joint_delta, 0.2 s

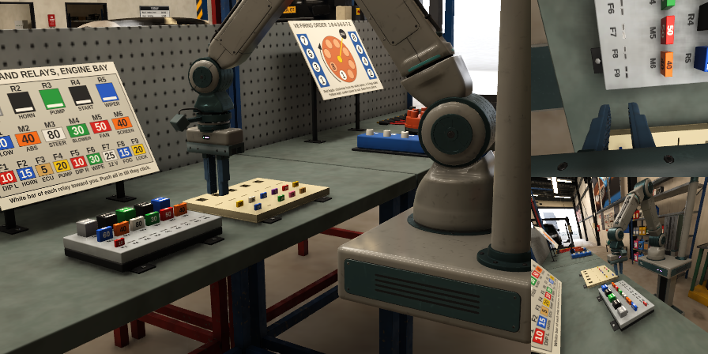R joints -10 26 4 112 -3 42 -73, 510 105 942, 0 -1 -100, 100 -2 0, 20. Torso joints 524. Base. Camera -342 1062 1247, 59 -78 -22, -80 -60 -4

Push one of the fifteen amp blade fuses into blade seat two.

R567486495529500486429500 B500500500
